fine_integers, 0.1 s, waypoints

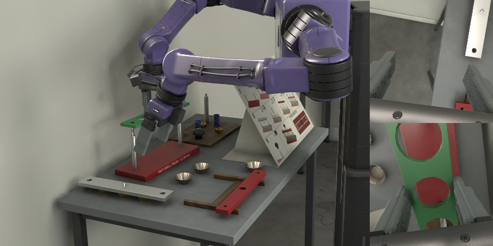R 497 -86 177, 0 1 -100, 88 -48 0, 57. L 449 358 234, 39 -17 -91, -39 -92 0, 94. Base. Camera 234 1738 723, 9 -95 -30, -100 -8 -4
49739,-8564,17666,-26989,-15944,-110,5722,44897,35808,23377,29253,-5887,6501,9400,0,0,0

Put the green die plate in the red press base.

49965,-9255,14949,-27097,-15976,5,4719,44887,35823,23361,29204,-5914,6574,9400,-5,0,0
